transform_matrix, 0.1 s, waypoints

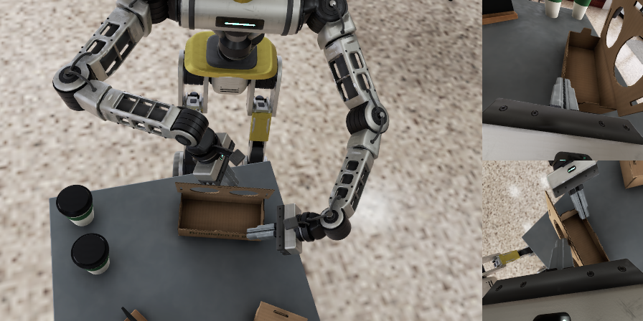R 469 -4 156, 13 48 -87, 95 -30 -3, 0. L 558 54 50, -5 -85 -53, -100 5 2, 2. Base. Camera 946 -73 1085, -50 8 -86, 0 100 9
right matrix: 0.277 0.952 0.127 0.469 0.822 -0.303 0.482 -0.004 0.498 -0.029 -0.867 0.156; gripper: 0.000
left matrix: -0.009 -0.999 -0.050 0.558 -0.530 0.047 -0.847 0.054 0.848 0.019 -0.529 0.050; gripper: 0.002
base: 0.000 0.000 0.000

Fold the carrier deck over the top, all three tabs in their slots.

right matrix: 0.280 0.952 0.125 0.497 0.821 -0.305 0.482 -0.009 0.497 -0.032 -0.867 0.145
left matrix: -0.016 -0.998 -0.055 0.556 -0.529 0.055 -0.847 0.055 0.848 0.016 -0.529 0.050; gripper: 0.000
